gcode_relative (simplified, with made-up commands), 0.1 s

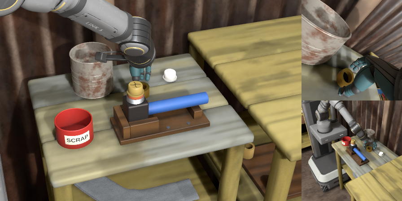R 522 180 29, 0 0 -100, 53 85 0, 62, tips 12 2 104, 17 77 105, 3 76 105. Base. Camera 214 -709 666, 29 76 -59, 94 -35 1

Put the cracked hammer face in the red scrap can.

G91 G1 X-2.0 Y-4.7 Z19.4 A-0.1 B-0.1 C0.5 S61.8
